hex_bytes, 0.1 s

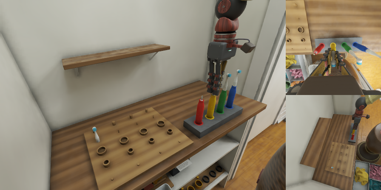R 269 256 496, 1 100 0, 86 -1 50, 12. Base. Camera 432, -3 47 88, 100 7 0

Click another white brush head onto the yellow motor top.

8037FF81D800800800FF1800800800
